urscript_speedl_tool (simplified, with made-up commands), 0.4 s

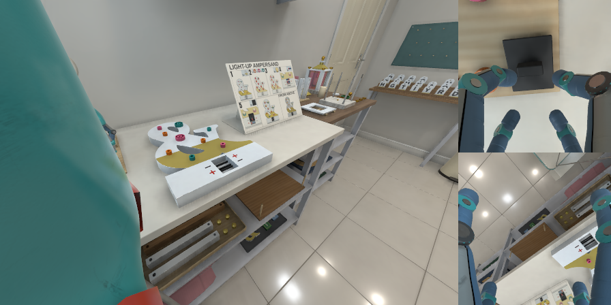R 186 -65 120, 0 100 0, -62 0 78, 126, tips 0 -73 123, 72 0 123, 0 72 123, -72 0 123. L -362 244 358, -1 100 1, 25 -1 97, 50, tips 0 32 123, 32 0 123, 0 -31 123, -31 0 123. Base. Head 52 34. Camera 318, 0 57 82, 100 0 0

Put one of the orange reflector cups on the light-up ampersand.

right: speedl(in_tool([0.001, 0.000, 0.000, 0.00, 0.00, 0.00]), a=5)
right: rq_move(0)
right: set_thumb([0.000, 0.000, 0.000])
right: set_index([0.000, 0.000, 0.000])
right: set_middle([0.000, 0.000, 0.000])
right: set_ring([0.000, 0.000, 0.000])
left: speedl(in_tool([0.089, -0.119, 0.018, 0.01, -0.01, -0.20]), a=5)
left: rq_move(155)
left: set_thumb([0.000, 0.000, 0.000])
left: set_index([0.000, 0.000, 0.000])
left: set_middle([0.000, 0.000, 0.000])
left: set_ring([0.000, 0.000, 0.000])
set_base([0.000, 0.000, 0.000])
set_head([0.00, 0.00])
